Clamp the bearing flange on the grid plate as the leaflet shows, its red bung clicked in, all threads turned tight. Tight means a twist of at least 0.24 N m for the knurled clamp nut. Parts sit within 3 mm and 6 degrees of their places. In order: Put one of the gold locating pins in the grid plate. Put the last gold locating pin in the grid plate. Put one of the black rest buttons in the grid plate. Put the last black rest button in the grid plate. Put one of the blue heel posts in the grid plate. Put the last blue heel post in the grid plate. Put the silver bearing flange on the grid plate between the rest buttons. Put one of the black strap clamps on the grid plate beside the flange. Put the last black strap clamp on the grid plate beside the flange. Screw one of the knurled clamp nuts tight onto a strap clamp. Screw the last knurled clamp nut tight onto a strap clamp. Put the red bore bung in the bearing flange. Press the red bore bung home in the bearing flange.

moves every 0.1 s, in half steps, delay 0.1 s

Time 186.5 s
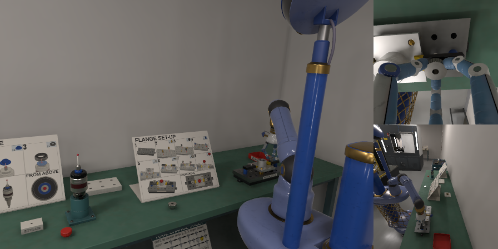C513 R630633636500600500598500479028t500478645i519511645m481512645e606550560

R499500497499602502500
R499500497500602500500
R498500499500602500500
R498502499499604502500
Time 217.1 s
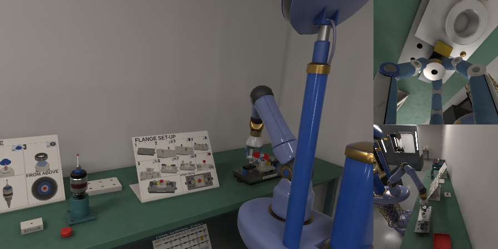C513 R597632614500600500537500407028t500477645i517510645m482514645e579535542

R497500501500562500500
R497500501500532500500
R497500501500510500500
hold
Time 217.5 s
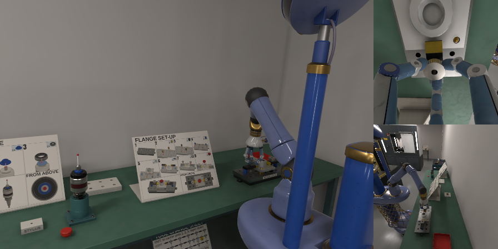C513 R597632614500600500499500400028t500477645i517511645m481513645e577536542

hold
Rt500517493i480489489m519485489
R496500502500496500500t500501500i499500500m501500500
Rt500499500i501500500m499500500
R497502501t500498500i501500500m499500500
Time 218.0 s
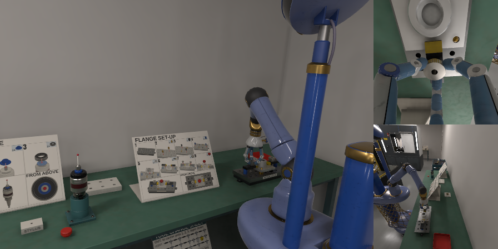C513 R597632614500600500499500400031t500476646i518512646m480515646e577536542

R497502501499496502500t500498499i500500499m499500499
R497502501499492502500t500498499i501500499m498500499
R500502500500476500500t500497500i502501499m497501500
R500500500501454498500t500498500
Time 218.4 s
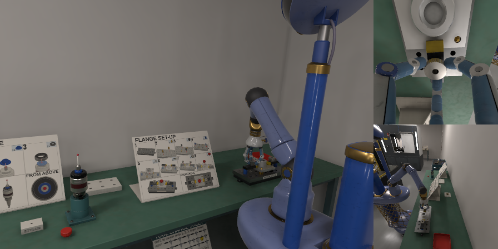C513 R597632614500600500505500400035t500473645i521513646m479515645e578536542

R500500500501426498500t500500501
R500498500500406500500t500501500
R500498500500398500500t500500501i502501500m499500500
R500498500502396501500t500499500i503501500
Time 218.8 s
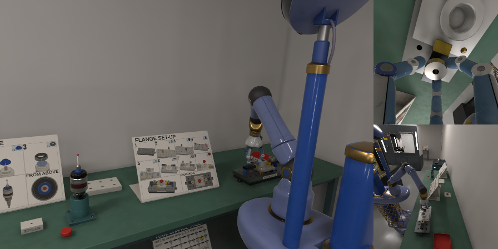C513 R597632614500600500560500420038t500473646i522514645m477516646e583533542

R500498500502396501500t500498501i503501501m498500501
R501498498500396500500i503501501
R500498500501396498500m498500501
R500498500501398498500t500499500
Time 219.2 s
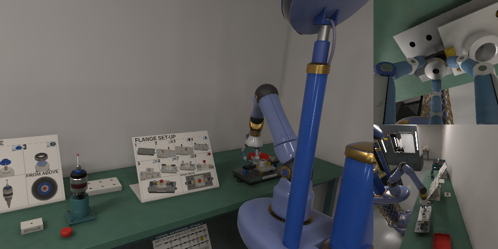C513 R597632614500600500599500488043t500471647i525515646m475516647e589531542

R501500498500396500500m499499500
R500500500500396500500
R500498500500396500500
R500498500500396500500
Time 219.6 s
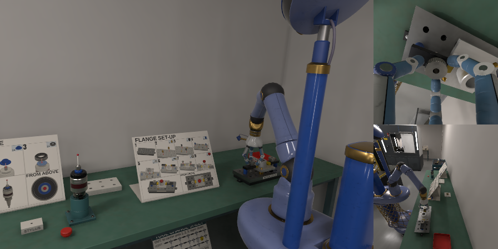C513 R597632614500600500578500563044t500470647i526515646m474515647e594530542

R500500500500396500500
R500500500500398500500
R500500500500396500500
R500498500500396500500e534498502
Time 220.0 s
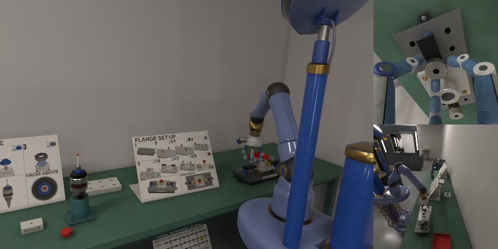C513 R597632614500600500509500600044t500470647i526515646m474515647e600529543

R500498500500396500500
R500500500500396500500
R498500499500396500500
R500500500500396500500
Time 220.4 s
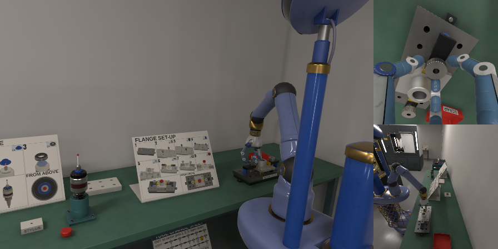C513 R597632614500600500434500575044t500470647i526515646m474515647e607529543

R501500498500396500500
R500500500503396499500
R498500499503396499500
R498500499500396500500
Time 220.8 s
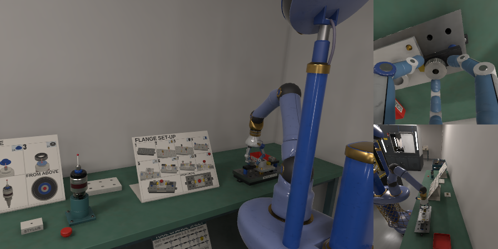C513 R597632614500600501400500506044t500470647i526515646m474515647e612530544

R500500500498396499500
R500500500501400498500
R501498498502416501500
R501498498500438500500
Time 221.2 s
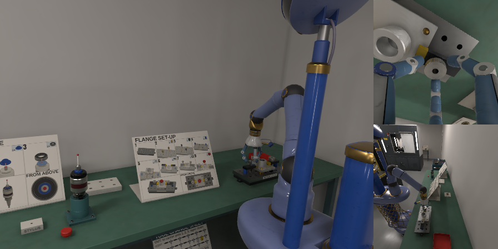C513 R597632614500600500425500434044t500470647i526515646m474515647e618531544

R500500500500468500500
R499500502500490500500
hold
hold
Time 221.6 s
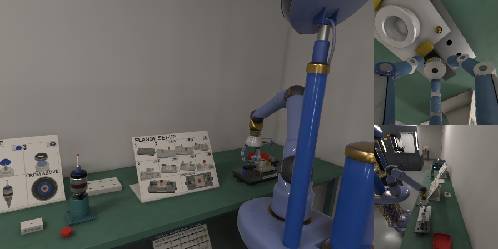C513 R597632614500600500441500419044t500470647i526515646m474515647e619532545

Rt500503500i498499500m503499500
R500500500500502500500t500505500i496498500m505498500
Rt500505500m505498500
R500500500500502500500t500505500i496498500m505497500
Rt500505500i496498500m505497500
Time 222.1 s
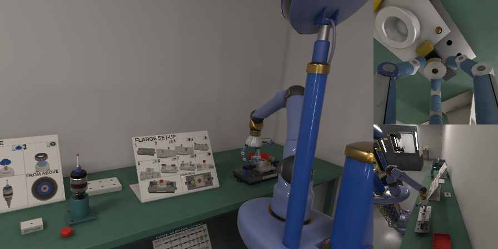C513 R597632614500600500440500420035t500475647i523513646m478513647e619532545

R500500500500506500500t500500499i496498500m500499500
R499500497500524500500t500499499i496497500
R499502497500546500500t500508497i493495497m510494496
R500502500500572500500t500521492i479488488m525485486
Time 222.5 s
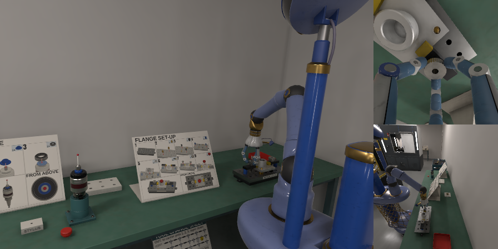C513 R597632614500600500430500429033t500474646i520511647m479513647e617531544

R500500500499594502500t500527487i472485481m531481479
R500500500499602502500t500528485i469484478m533479476
R500500500500604500500t500530483i466482474m536477472
R500500500500604500500t500532481i463480471m538475468
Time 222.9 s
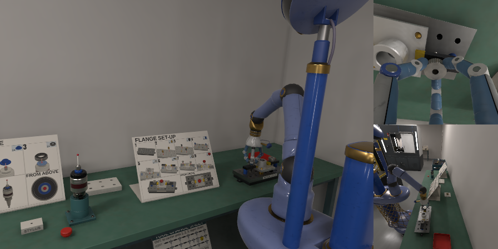C513 R597632614500600500400500492028t500478646i519511646m481513646e612530544

R500500500499606502500i463480470
R500500500497604501500
R500500500497604501500
R500500500500604500500
